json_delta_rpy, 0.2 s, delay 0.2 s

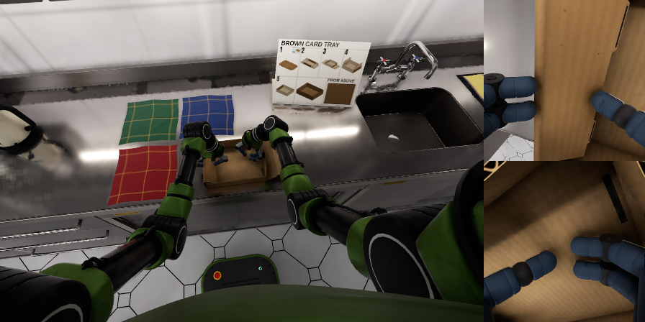R 587 -112 6, -10 16 -98, -47 -88 -10, 12, tips 0 -15 130, 12 14 131, -12 14 130. L 553 68 41, 0 29 -96, 0 -96 -29, 44, tips 0 32 130, 12 -30 126, -12 -30 126. Base. Camera 91 -13 874, 48 -7 -87, -15 -99 0

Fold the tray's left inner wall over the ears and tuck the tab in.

{"right": {"position": {"x": -0.3, "y": 0.4, "z": -0.4}, "grip": 0.15, "index": {"index_x": 0.0, "index_y": 0.1, "index_z": -1.1}}, "left": {"rotation": {"roll": -0.2, "pitch": 0.1, "yaw": 0.2}, "grip": 0.23, "thumb": {"thumb_x": 0.0, "thumb_y": 1.1, "thumb_z": 0.0}, "index": {"index_x": 0.0, "index_y": 1.4, "index_z": -2.6}, "middle": {"middle_x": 0.0, "middle_y": 0.4, "middle_z": -1.9}}}
